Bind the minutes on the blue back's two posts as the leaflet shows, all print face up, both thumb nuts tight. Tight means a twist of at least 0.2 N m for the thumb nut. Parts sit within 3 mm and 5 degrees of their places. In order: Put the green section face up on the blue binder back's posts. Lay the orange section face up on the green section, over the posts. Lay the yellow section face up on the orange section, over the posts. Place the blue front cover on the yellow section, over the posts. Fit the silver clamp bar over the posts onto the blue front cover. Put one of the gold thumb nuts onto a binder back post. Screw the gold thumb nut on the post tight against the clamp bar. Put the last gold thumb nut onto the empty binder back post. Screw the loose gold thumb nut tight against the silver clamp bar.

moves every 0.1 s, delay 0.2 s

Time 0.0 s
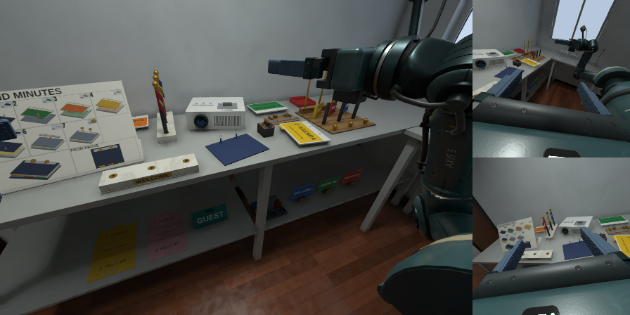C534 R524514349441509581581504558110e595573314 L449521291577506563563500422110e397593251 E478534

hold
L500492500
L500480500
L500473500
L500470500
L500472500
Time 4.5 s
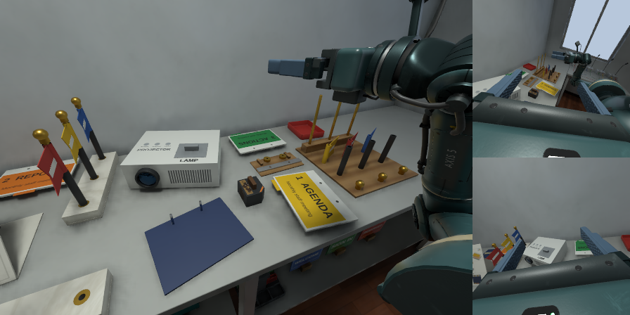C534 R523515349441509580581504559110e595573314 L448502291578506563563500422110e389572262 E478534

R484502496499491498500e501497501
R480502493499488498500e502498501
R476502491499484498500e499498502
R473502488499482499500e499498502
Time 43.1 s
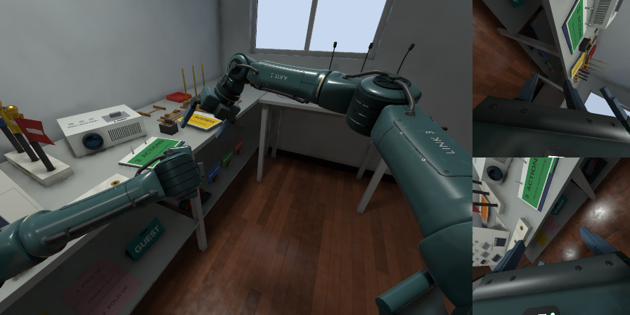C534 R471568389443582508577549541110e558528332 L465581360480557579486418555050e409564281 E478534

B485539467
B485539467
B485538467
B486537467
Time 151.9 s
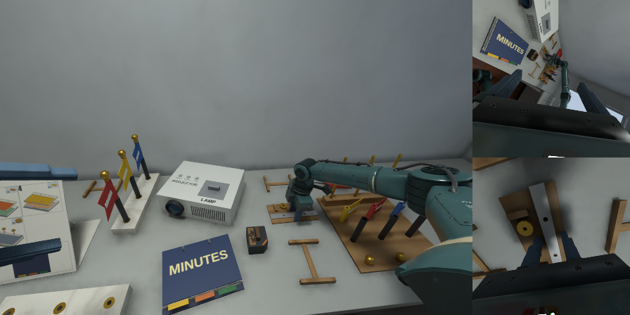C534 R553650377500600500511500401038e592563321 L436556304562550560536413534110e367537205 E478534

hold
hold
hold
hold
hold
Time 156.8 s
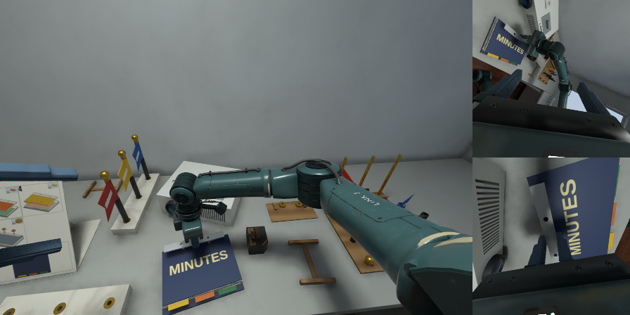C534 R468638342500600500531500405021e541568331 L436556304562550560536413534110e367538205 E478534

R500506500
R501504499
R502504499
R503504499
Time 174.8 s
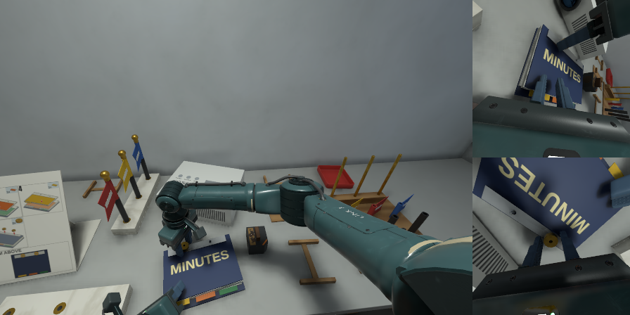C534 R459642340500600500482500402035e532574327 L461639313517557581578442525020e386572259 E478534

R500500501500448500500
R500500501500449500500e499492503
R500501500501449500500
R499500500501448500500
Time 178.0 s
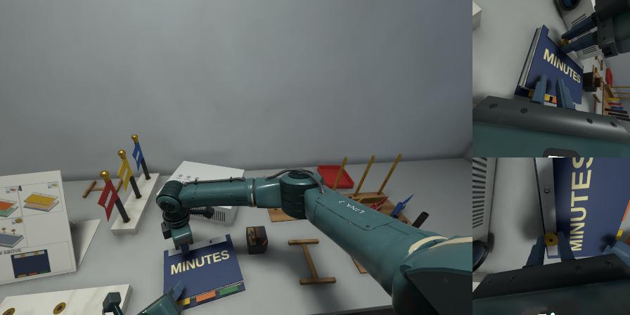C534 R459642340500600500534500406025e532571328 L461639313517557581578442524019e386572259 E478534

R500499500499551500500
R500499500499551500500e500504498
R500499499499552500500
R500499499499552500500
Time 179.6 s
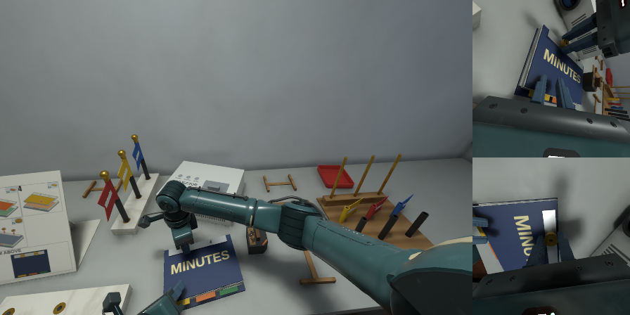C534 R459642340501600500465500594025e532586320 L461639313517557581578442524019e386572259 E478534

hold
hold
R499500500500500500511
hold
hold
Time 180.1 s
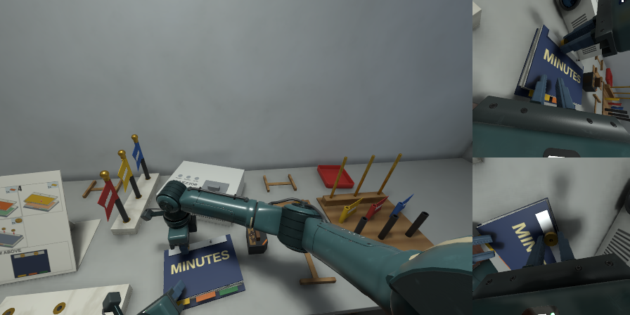C534 R459642340500600500482500598025e532587320 L461639314517557581578442524019e386572259 E478534

hold
R501500500500488500500
R500500500500467500500
R500500501500453500500
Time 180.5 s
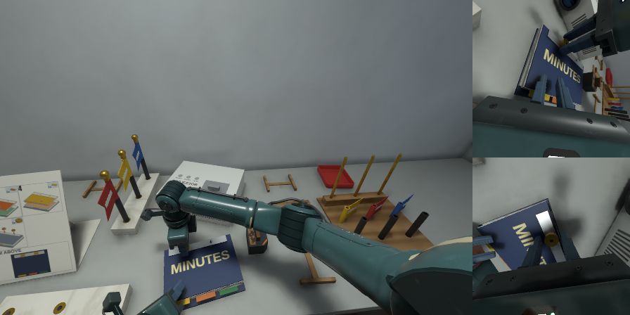C534 R459642340500600500480500598036e532586320 L461639314517557581578442524019e386572259 E478534

R500501501500449500500
R500500500500448500500e501488508
R500500500500448500500
R500500501501449500500
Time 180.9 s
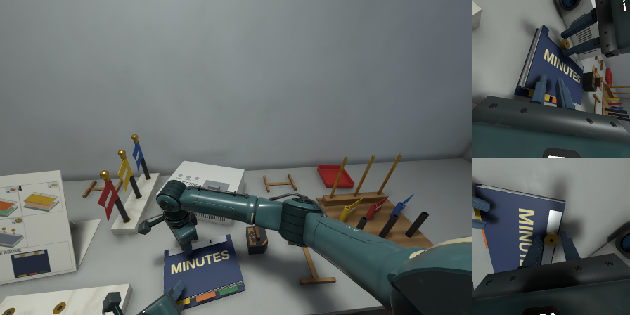C534 R459642340500600500429500570036e532584322 L461639314517557581578442524019e386572259 E478534

R500501500501448500500
R499500500500448499500
R499500500500448499500e500489505
R499500501500448500500
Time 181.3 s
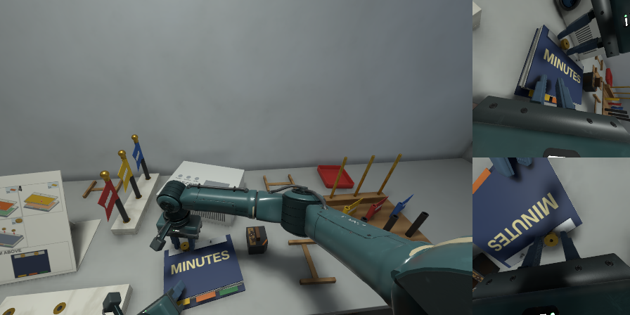C534 R459642340500600500401500489036e533579325 L461639314517557581578442524019e386572259 E478534

R500500501500448500500
R500500500501448500500
R500500500501449500500e500492504
R500500500500448500500
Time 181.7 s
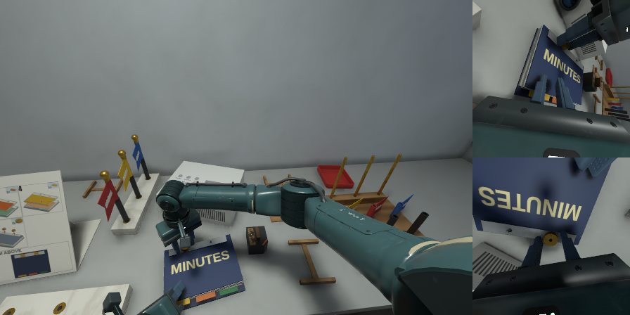C534 R459642340500600500437500422036e533576326 L461639314517557581578442524019e386572259 E478534

R500500500500448500500
R500501500501448500500
R499500501501448500500e498491504
R499500500500448499500
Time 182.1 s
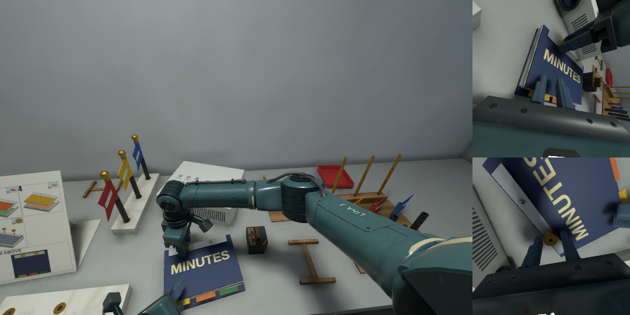C534 R459642340500600500511500401036e533573328 L461639314517557581578442524019e386572259 E478534

R499500500500449499500
R500500500501448500500
R500500500501448500500
R500500501500448500500e499492502
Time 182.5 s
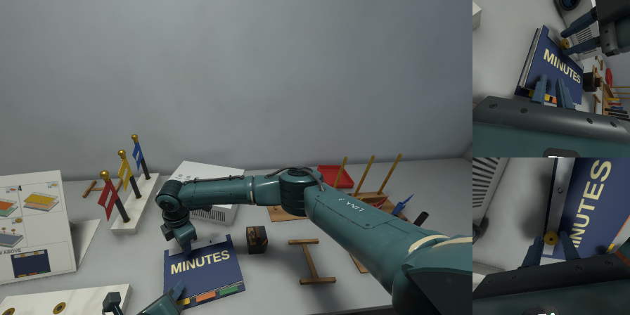C534 R459642340500600500578500437036e532570329 L461639314517557581578442524019e386572259 E478534

R499501500500448500500
R500500500500448500500
R500500500501449500500
R500500501501448500500
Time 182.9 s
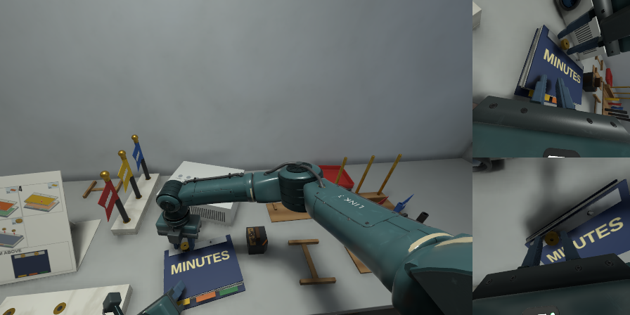C534 R459642339500600500599500511036e531567330 L461639314517557581578442524019e386572259 E478534

R500501501500448500500e498493502
R500501500500460500500
R499500500500480500500
R500500500500495500500
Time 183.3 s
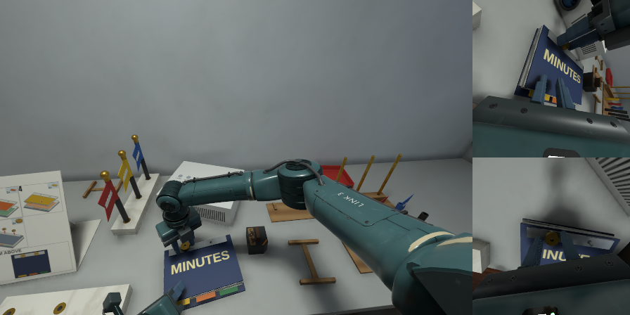C534 R459642340500600500565500576036e531565330 L461639314517557581578442524019e386572259 E478534

hold
R500500501
hold
hold
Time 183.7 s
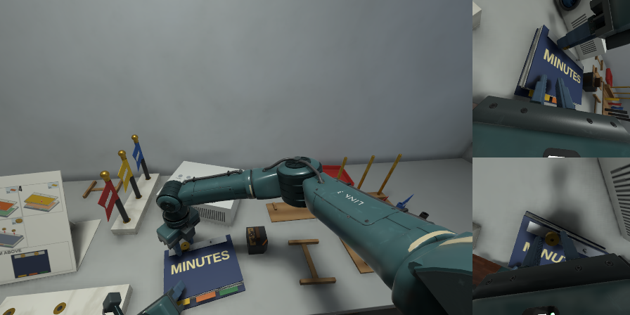C534 R459642340500600500557500582036e531565330 L461639314517557581578442524019e386572259 E478534

R500501501500500500464
R501501501500503500500
R501501501500522500500
R500501501499542500500
R500501501499550500500
R500501501500551500500e501503499
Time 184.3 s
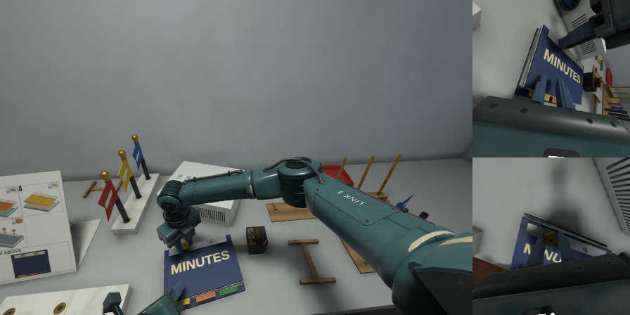C534 R460642340500600500574500567026e531566330 L461639314517557581578442524019e386572259 E478534

R500501501500552500500
R500501501499553500500
R500501501499552500500
R500501501500552500500e501504499
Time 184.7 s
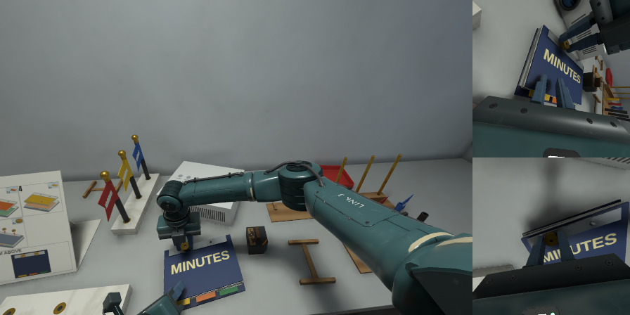C534 R460642340500600500600500506025e532567330 L461639314517557581578442524019e386572259 E478534

R500501501500551500500
R500501501500552500500
R500501501499552500500
R500501501499552500500e501505498
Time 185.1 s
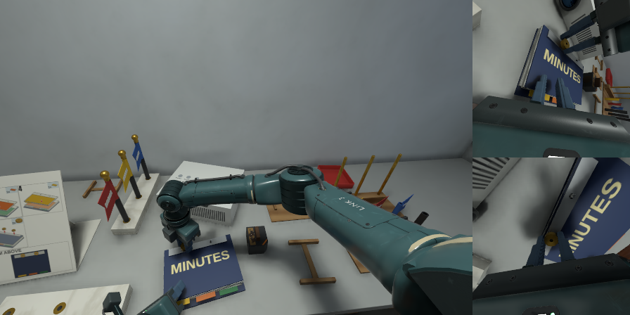C534 R460642340500600500568500427025e532571329 L461639314517557581578442524019e386572259 E478534

R500501501499552500500
R500501501500552500500
R500501501500552500500
R500501501500552500500
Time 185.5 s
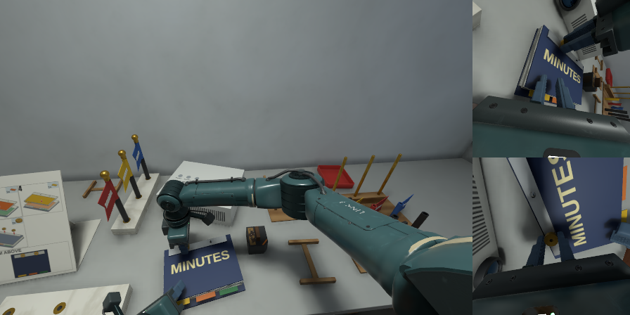C534 R460642340500600500496500400025e533573328 L461639314517557581578442524019e386572259 E478534

R500501501499552500500e502505497
R500501501499551501500
R500501501500552500500
R500501501500552500500
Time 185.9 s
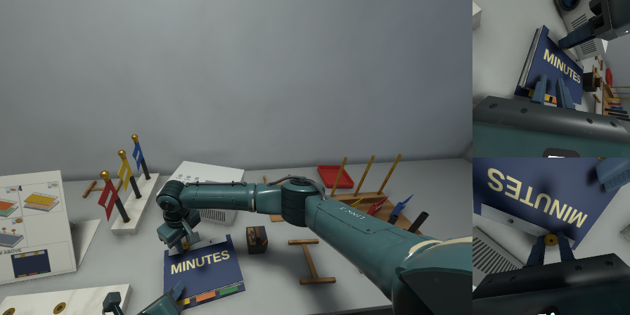C534 R460642340500600500427500432025e533577326 L461639314517557581578442524019e386572259 E478534

R501501501499552500500
R501501501499552500500e500506497
R501501501500553500500
R501501501500552500500
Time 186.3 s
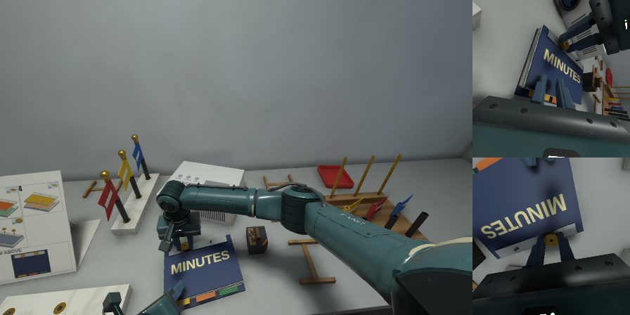C534 R460642340500600500400500494025e533580324 L461639314517557581578442524019e386572259 E478534

R501501501500551500500
R500501500500552500500
R500501500499552500500e499507495
R500501500499549500500
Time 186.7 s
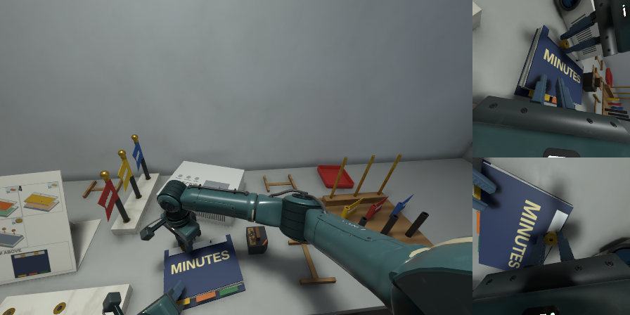C534 R460642340500600500432500573024e532585321 L461639314517557581578442524019e386572259 E478534

R500501501500530500500
hold
hold
hold
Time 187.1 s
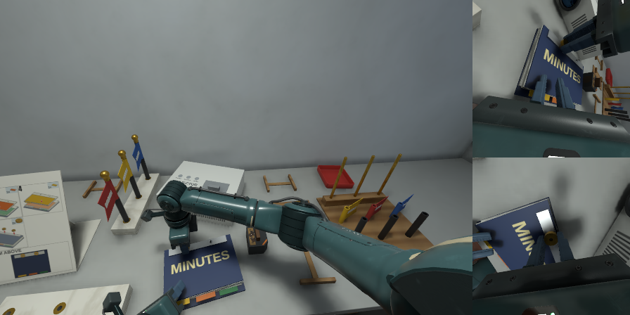C534 R460642340500600500482500598024e532586320 L461639314517557581578442524019e386572259 E478534

R500501501500500500512
hold
hold
hold
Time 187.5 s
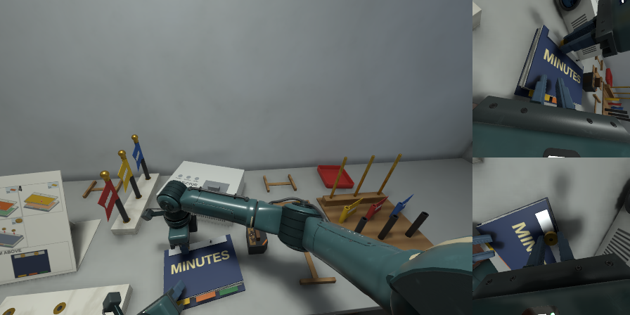C534 R460642340500600500483500598033e532586320 L461639314517557581578442524019e386572259 E478534

R499500500500488500500
R499500500500467500500
R500500500500453500500
R500500500500449500500
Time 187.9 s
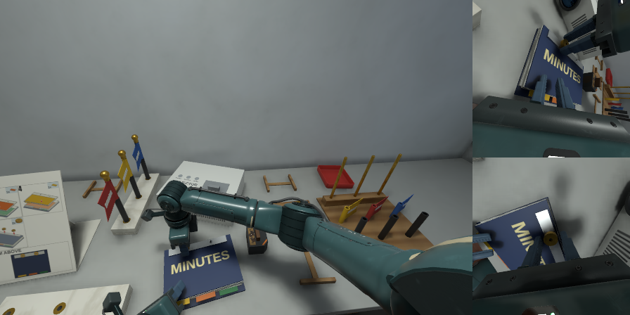C534 R459642340500600500469500595036e532585321 L461639314517557581578442524019e386572259 E478534

R499500500500449500500e501488508
R500500500500448500500
R500500501501447500500
R500500500501448500500
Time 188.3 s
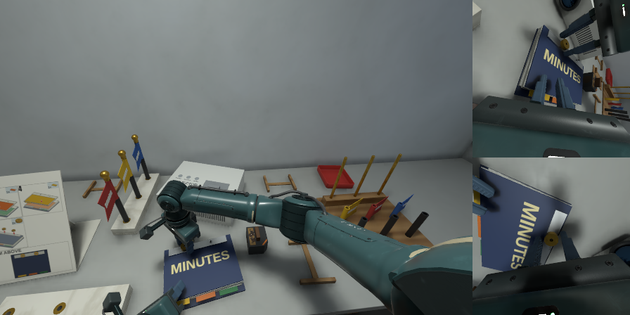C534 R460642340500600500417500555036e533582323 L461639314517557581578442524019e386572259 E478534

R500500500500449500500
R499500501500449500500e499490505
R499500501500448499500
R500500500501448499500
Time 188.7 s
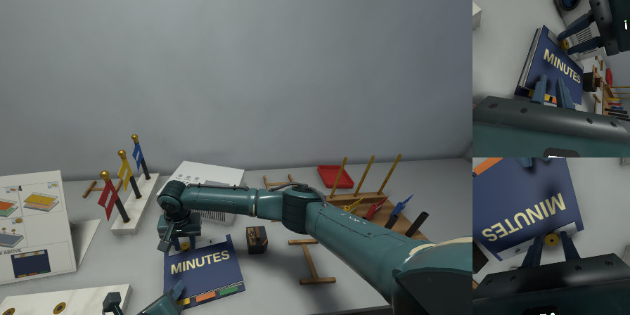C534 R460642340500600500404500471036e533578326 L461639314517557581578442524019e386572259 E478534

R500500499501449500500
R500500500500449500500e500491504
R499500501500447500500
R499500501500448500500
